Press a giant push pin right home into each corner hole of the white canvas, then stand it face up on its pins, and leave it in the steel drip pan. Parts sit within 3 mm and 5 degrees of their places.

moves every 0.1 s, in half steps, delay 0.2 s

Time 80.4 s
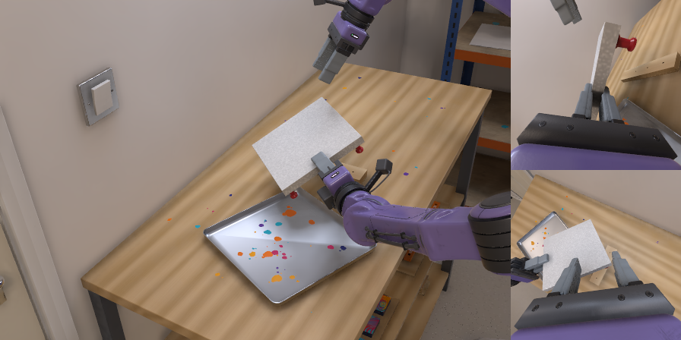C534 R530634542450587495490500600058e619595601 L525664499466505594537592509017e578615383

L480508414470484518500
L477516412470484518500
L476524404470484518500
L479528408474486518500
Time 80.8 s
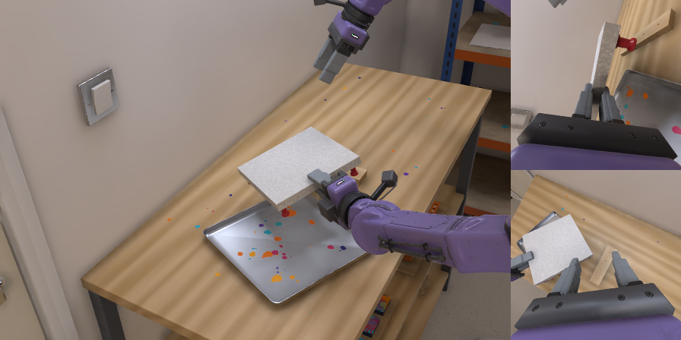C534 R530634542450587495490500600058e619595601 L521666483455519587526596493017e586612373

L483528422480488513500
L488520447487492510500
L494512475493496505500
hold
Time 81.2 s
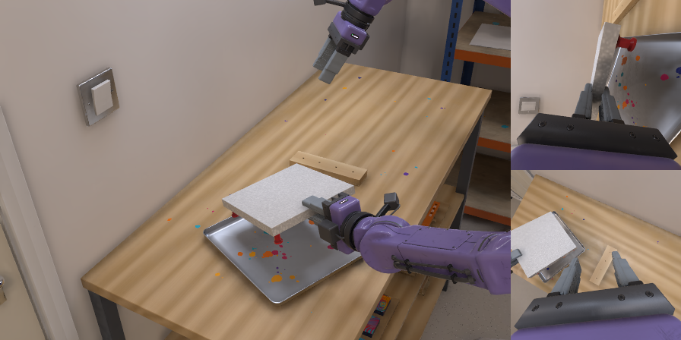C534 R530634542450587495490500600058e619595601 L517671467446527580517596479017e592612367

hold
L500498500
hold
hold
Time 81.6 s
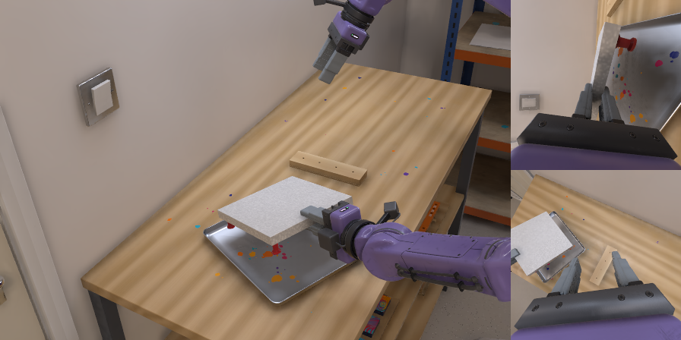C534 R530634542450587495490500600058e619595601 L517672465445528578516596477017e592612366

hold
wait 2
L502496502
hold
hold
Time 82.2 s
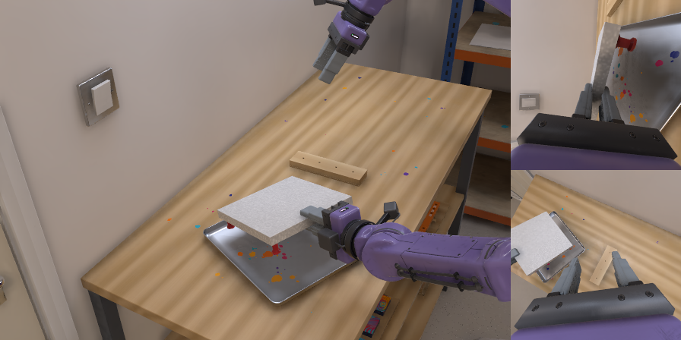C534 R530634542450587495490500600058e619595601 L517672465445528578516596477017e592612366

hold
L501520504
L501540506
L503548506
